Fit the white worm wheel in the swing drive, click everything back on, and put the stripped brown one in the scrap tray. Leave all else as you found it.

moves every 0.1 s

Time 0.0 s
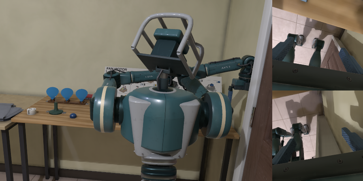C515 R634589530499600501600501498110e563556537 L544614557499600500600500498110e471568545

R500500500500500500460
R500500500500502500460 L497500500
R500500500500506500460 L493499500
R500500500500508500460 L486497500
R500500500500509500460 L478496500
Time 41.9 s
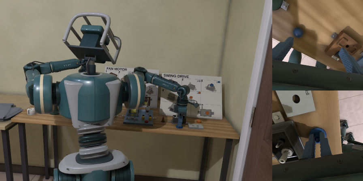C515 R570640579499600500493500400012e508572617 L422611610500600499596501529110e357568575

R501478506
R504470512
R507470523
R510475533
R511484534
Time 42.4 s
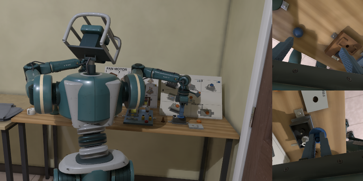C515 R573626589499600500493500400012e504567617 L422611610500600499596501529110e357568575

R509495529
R505503516
R502507505
hold
R500502500
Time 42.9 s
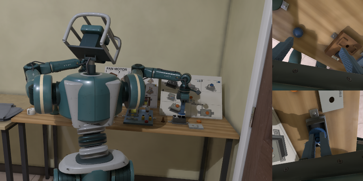C515 R576626597499600500493500400012e504568617 L422611610500600499596501529110e357568575

hold
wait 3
R500501500
R500503500
R500505500
R500505500
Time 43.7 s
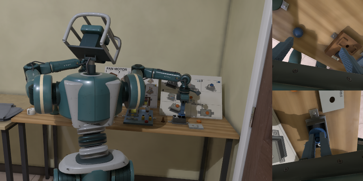C515 R576628597499600500493500400012e504569617 L422611610500600499596500529110e357568575

R500505500
R500505500
R500504500
R500504500
R500505500
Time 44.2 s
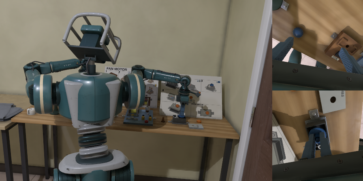C515 R576630597499600500493500400012e505570617 L422611610500600499596500529110e357568575

R500505500
R500505500
R500504500
R500504500
hold
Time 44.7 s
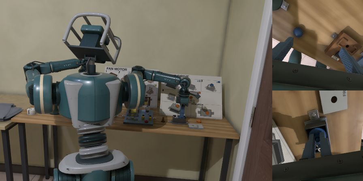C515 R576633597499600500493500400012e505571617 L422611610500600499596500529110e357568575

hold
R500501500500501500513
hold
hold
hold
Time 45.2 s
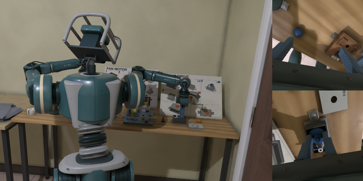C515 R576633597499600500492500400025e505571617 L422611610500600499596500529110e357568575

R500500500
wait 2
R500495500
R501489499500500500540
R507484495500500500540
R515485489500500500540
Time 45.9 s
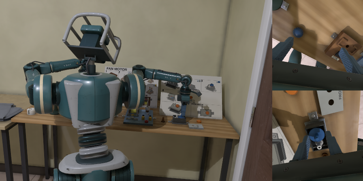C515 R578628596499600500492500400043e506569617 L422611610500600499596500529110e357568575

R526499481500500500533e530496497
R533515476e540502495
R533521476
R526520480
R517514486
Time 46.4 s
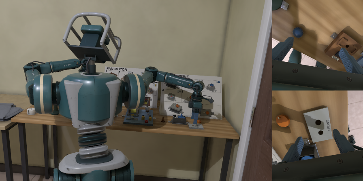C515 R594636584499600500492500400071e525571614 L422611610500600499596500529110e357568575

R511508492
R505504497
hold
hold
R500505500
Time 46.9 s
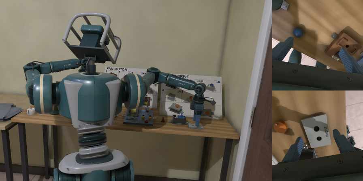C515 R595637583499600500492500400071e528572613 L422611610500600499596500529110e357568575

R500511500
R501513500
R501513500
R500508500
hold
